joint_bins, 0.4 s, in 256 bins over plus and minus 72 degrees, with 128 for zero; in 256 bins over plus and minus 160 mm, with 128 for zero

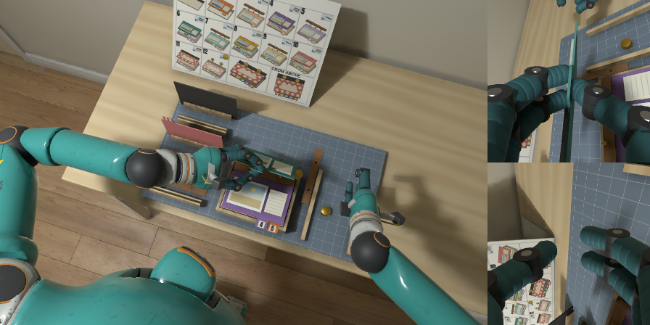R joints 44 90 -48 137 -145 54 71, 465 -292 964, 74 10 -67, -66 -11 -75, 18, tips 0 -18 145, 12 17 146, -12 18 147. L joints 63 47 -53 132 43 -49 81, 403 -66 1032, 41 -79 -46, -77 -3 -63, 0, tips 0 8 144, 12 -5 146, -12 -5 146. Torso joints 479. Base. Camera 165 -121 1839, 29 10 -95, 31 -95 0

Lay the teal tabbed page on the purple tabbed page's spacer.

126 130 129 128 125 125 130 37 128 128 128 128 128 128 128 128 128 103 117 118 140 72 124 123 0 128 128 128 128 128 128 128 128 128 128 128 128 128
